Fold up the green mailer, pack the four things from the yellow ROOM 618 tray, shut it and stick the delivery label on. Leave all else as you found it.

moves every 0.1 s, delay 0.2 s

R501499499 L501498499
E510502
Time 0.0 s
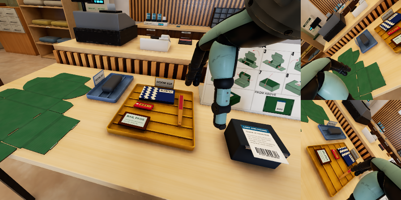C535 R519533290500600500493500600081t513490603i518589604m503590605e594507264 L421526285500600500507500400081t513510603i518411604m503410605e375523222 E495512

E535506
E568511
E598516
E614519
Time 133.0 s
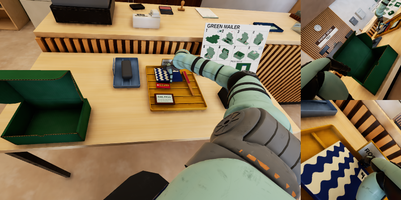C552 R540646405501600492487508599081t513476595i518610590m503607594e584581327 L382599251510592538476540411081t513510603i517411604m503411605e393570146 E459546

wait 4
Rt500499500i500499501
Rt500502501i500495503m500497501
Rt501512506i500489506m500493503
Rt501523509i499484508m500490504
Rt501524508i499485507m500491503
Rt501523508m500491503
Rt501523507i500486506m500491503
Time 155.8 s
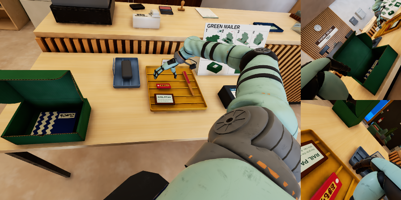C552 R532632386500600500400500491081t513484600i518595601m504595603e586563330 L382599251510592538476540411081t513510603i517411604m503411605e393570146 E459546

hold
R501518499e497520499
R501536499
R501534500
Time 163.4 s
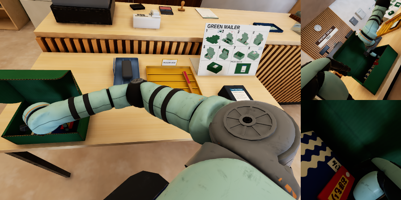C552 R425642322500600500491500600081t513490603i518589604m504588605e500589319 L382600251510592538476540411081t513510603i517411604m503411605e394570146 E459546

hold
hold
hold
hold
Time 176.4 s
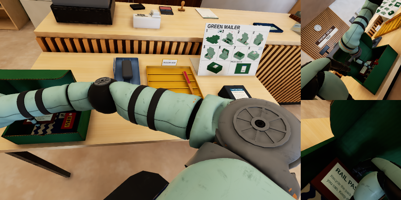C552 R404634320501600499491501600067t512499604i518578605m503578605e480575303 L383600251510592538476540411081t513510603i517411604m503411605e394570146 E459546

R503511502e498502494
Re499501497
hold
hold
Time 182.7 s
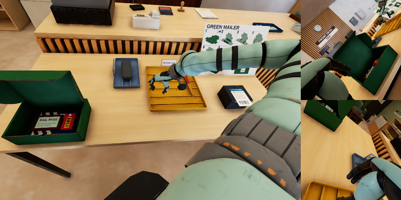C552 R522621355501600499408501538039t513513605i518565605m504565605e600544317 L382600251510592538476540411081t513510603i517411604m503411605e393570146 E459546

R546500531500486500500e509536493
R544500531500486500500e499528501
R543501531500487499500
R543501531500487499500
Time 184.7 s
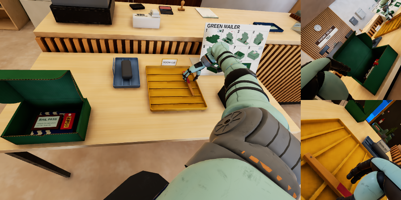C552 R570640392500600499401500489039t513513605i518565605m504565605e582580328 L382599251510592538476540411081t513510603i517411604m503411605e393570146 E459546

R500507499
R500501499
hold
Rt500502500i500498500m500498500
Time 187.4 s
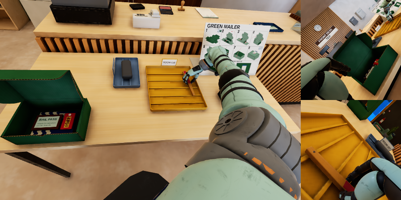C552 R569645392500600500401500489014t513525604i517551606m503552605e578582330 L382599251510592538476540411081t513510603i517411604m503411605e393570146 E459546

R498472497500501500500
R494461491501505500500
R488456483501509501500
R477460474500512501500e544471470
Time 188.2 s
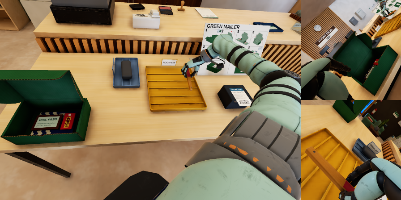C552 R557623381502600500400502509014t513525604i517551606m503552605e604566313 L382599251510592538476540411081t513510603i517411604m503411605e393570146 E459546

R457497467500512501500
R457497466500512501500
R456497466500512501500
R455497466500512502500
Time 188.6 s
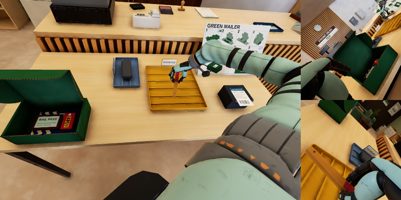C552 R540622368501600500403501525014t513525604i517551606m503552605e607559310 L382599251510592538476540411081t513510603i517411604m503411605e393570146 E459546

R456497465500512502500e479474518
R457497465499511501500e492516513
R457497466500512501500e495552512 Le500500500
R456497467501512501500e486564515
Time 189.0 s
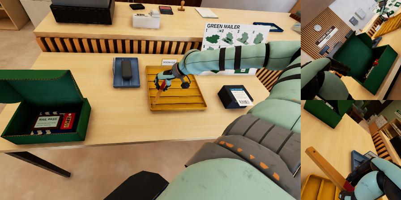C552 R521622354501600500409501542014t513525604i517551606m503552605e601545316 L382600251510592538476540411081t513510603i517411604m503411605e393570146 E459546

R456496468501512501500
R456497468500512501500
R456497467500512501500
R456497467500512500500
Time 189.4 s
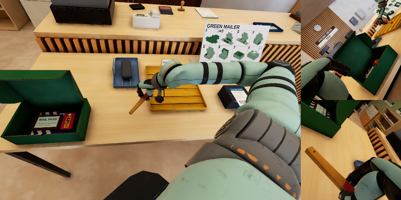C552 R501621339501600500418501558014t513525604i517551606m503552605e594570323 L382599251510592538476540411081t513510603i517411604m503411605e393570146 E459546

R457497467500512500500
R458497467500511500500
R458497467500511500500
R458498467501511500500
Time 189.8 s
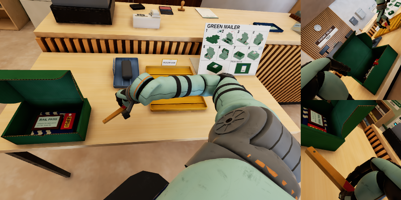C552 R479621323500600499432501573014t513525604i517551606m503552605e560593332 L382600251510592538476540411081t513510603i517411604m503411605e393570146 E459546

R457498467501510500500
R455498472500510501500e434509484
R453498478500511501500e437495486
R451500488500513500500e441475494
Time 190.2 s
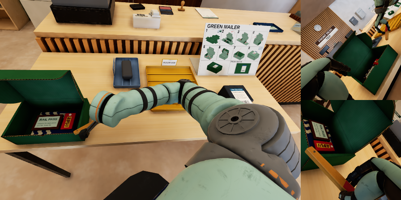C552 R459620309501600500444500583014t513525604i517551606m503552605e528599328 L382600251510592538476540411081t513510603i517411604m503411605e393570146 E459546

R449500498500515501500e447470492
R449499506500516501500
R450498513500516501500
R453498521499515502500
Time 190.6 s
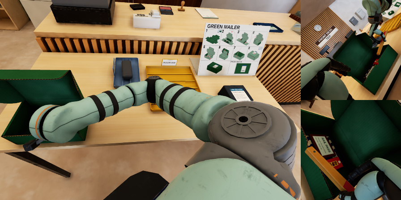C552 R436621305501600501463500593014t513525604i517551606m503552605e504589323 L382600251510592538476540411081t513510603i517411604m503411605e394570146 E459546

R458499528500514502500
R465506530500512502500
R473515527500509502500
R486529518500505502500
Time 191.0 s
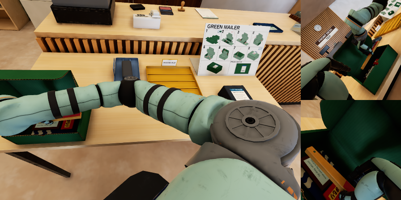C552 R416622314502600500484500599014t513525604i517551606m503552605e489582313 L382600251510592538476540411081t513510603i517411604m503411605e394570146 E459546

R497540508
R502535503
R503523502
R503512502
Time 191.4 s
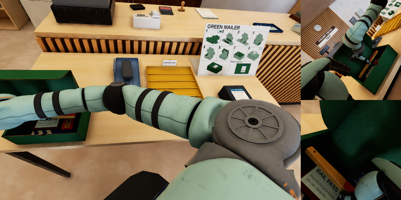C552 R410634320502600500491500600014t513525604i517551606m503552605e486584308 L382600251510592538476540411081t513510603i517411604m503411605e394570146 E459546

hold
hold
hold
hold
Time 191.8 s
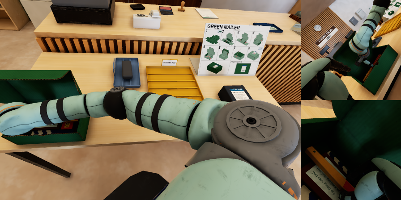C552 R410641320500600500491500600014t513525604i517551606m503552605e486586306 L382600251510592538476540411081t513510603i517411604m503411605e394570146 E459546

hold
R503498501
R504499501
hold
R502498500
hold
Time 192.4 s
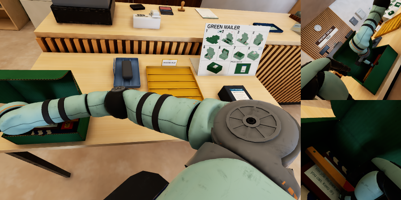C552 R410641321500600500491500600014t513525604i517551606m503552605e487586307 L382600251510592538476540411081t513510603i517411604m503411605e394570146 E459546

Rt501513496i500490496m500495498
Rt500505499i500496499m500498499
Rt500499500i500501500m500501500
Rt500499500
Rt500499500i500502500m500502500
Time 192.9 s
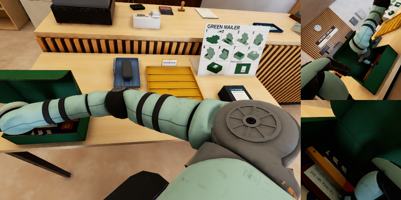C552 R410641321500600500491500600015t513524604i517551606m503552605e487586307 L382600251510592538476540411081t513510603i517411604m503411605e394570146 E459546

Rt500498500i500502500m500503500
Rt500495500i500506500m500506500
Rt500495500i500508500m500506500
Rt500497500i500506500
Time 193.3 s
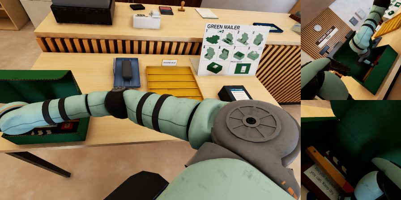C552 R410641321500600500491500600019t513522605i517553606m503555605e487586307 L382600251510592538476540411081t513510603i517411604m503411605e394570146 E459546

hold
hold
hold
hold
hold
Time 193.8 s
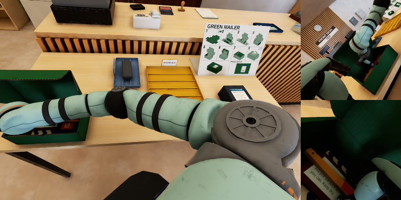C552 R410641321500600500491500600030t512518605i517561606m503561606e487586307 L382600251510592538476540411081t513510603i517411604m503411605e394570146 E459546

R502476498i501500500e500492507 L497506515500506500500
R505456495t500498500i501502500m501502500e502487513 L494513529500512500500
R515459487500495500500t500493500i500507500m501508500e511496518 L496509523500509500500
R527469478500489500500t500487500i500512500m500513500e520506520
R538478473500486500500t500484500i500516500m500516500e526512520
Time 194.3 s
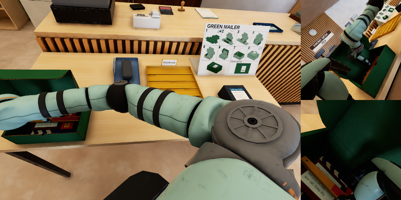C552 R413627318500600500487500599035t512516605i518563606m504563606e490584312 L381604259515592537466540415081t513510603i517411604m503411605e390576156 E459546

R545486472500485499500t500482500i500517500m500517500e529513520
R549493479500484499500t500483498i500515498m500516499 L502498500
R550496487499483499500i500510498
R551496495499483498500
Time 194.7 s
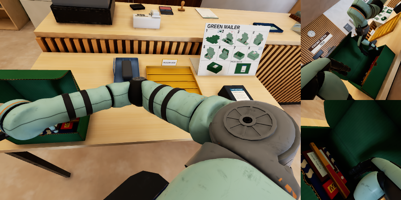C552 R428621308499600501468499595073t512497605i518583606m504582606e499588320 L381604259515592537466540415081t513510603i517411604m503411605e389576156 E459546

R549494500500483498500i500503499m500502500
R539493505500483499500
R529492509499483499500
R521492511499482498500
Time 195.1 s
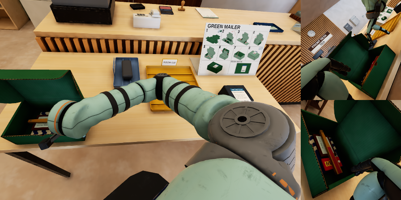C552 R450619306499600501442499581081t512489603i518589604m503590605e523592331 L380604259515592537466540415081t513510603i517411604m503411605e389576156 E459546

R515491513500482499500
R512491515500483500500
R511490516500483500500
R511489517500482500500
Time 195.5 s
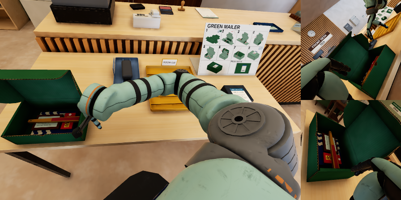C552 R457616311500600500424500565081t512489603i518589604m503590605e535590335 L380604259515592537466540415081t513510603i517411604m503411605e389576156 E459546

R511489518500482500500
R510489518500483500500
R510489518500483500500
R510489518500482500500
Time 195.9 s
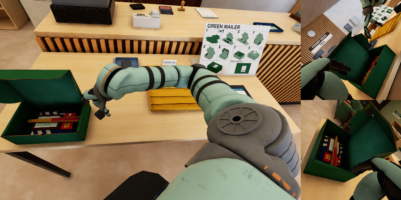C552 R461611320500600500408500540081t512489603i518589604m503590605e551584337 L380604259515592537466540415081t513510603i517411604m503411605e389576156 E459546

R509489518500482500500
R509489518500482500500
R510489518500483500500e512494499
R510489517500483500500
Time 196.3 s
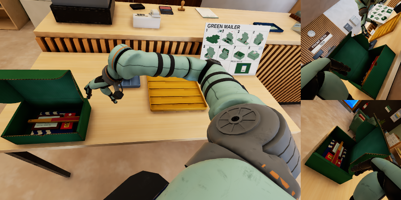C552 R465608327500600500401500516081t512489603i518589604m503590605e558580338 L380604259515592537466540415081t513510603i517411604m503411605e389576156 E459546

R509490516500483500500
R506494510500490500500
R503497503501497500500
hold
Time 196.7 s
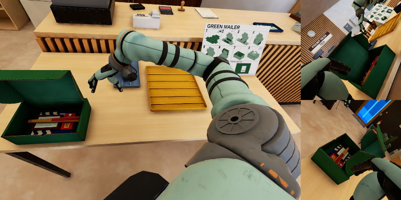C552 R468604334500600499400500491081t512489603i518589604m503590605e562577338 L380604260515592537466540415081t513510603i517411604m503411605e388577156 E459546

hold
hold
hold
R500499499
hold
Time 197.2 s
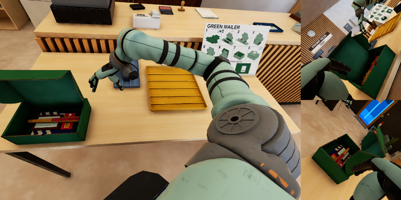C552 R469604334500600500400500491081t512489603i518589604m503590605e563577338 L380604260515592537466540415081t513510603i517411604m503411605e389576156 E459546

hold
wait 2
B501506494
B502516482
B503527470
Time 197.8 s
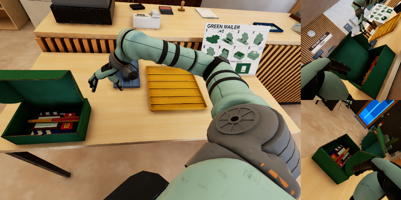C552 R468604334500600500400500491081t512489603i518589604m503590605e562577338 L380604260515592537466540415081t513510603i517411604m503411605e389576156 E459546

B504537459
B506546449
B508554440
B509559434
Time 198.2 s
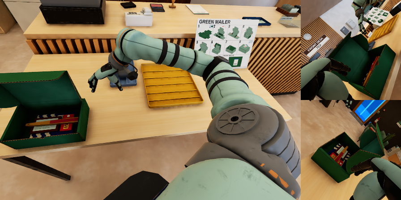C552 R468604334500600500400500491081t512489603i518589604m503590605e561577337 L379603259514592537466539415081t513510603i517411604m503411605e387577155 E459546

B509563430
B510565428
B510564429
B509561432
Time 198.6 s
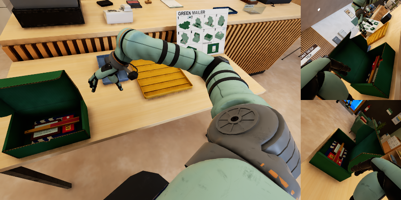C552 R468604335500600500400500491081t512489603i518589604m503590605e562577338 L380604260515592537466540415081t513510603i517411604m503411605e388577157 E459546

B509557437
B508550445
B506542453
B504532464
